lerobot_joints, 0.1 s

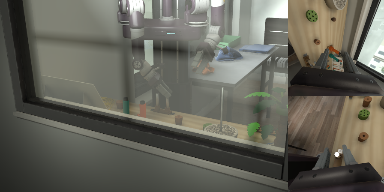R joints -29 42 84 54 112 43 0, 262 84 108, -8 68 -73, 99 11 0, 42. L joints 45 -9 90 99 -71 -48 -89, 334 242 275, 67 -32 -67, 61 -28 74, 46. Torso joints 973. Base. Camera 2035 540 766, -89 -30 -34, -30 95 -3
{"right_j1.pos": -28.8, "right_j2.pos": 42.2, "right_j3.pos": 83.7, "right_j4.pos": 54.0, "right_j5.pos": 112.2, "right_j6.pos": 43.1, "right_j7.pos": 0.1, "right_grip.pos": 45, "left_j1.pos": 45.2, "left_j2.pos": -9.4, "left_j3.pos": 89.8, "left_j4.pos": 99.0, "left_j5.pos": -70.9, "left_j6.pos": -47.8, "left_j7.pos": -89.2, "left_grip.pos": 49, "t1.pos": 973.1, "forward.pos": 0.0, "left.pos": 0.0, "turn_left.pos": 0.0}

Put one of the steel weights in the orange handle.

{"right_j1.pos": -28.6, "right_j2.pos": 42.3, "right_j3.pos": 83.6, "right_j4.pos": 54.1, "right_j5.pos": 111.9, "right_j6.pos": 43.1, "right_j7.pos": 0.2, "right_grip.pos": 9, "left_j1.pos": 45.2, "left_j2.pos": -9.4, "left_j3.pos": 89.8, "left_j4.pos": 99.0, "left_j5.pos": -70.9, "left_j6.pos": -47.9, "left_j7.pos": -89.2, "left_grip.pos": 49, "t1.pos": 973.1, "forward.pos": 0.0, "left.pos": 0.0, "turn_left.pos": 0.0}
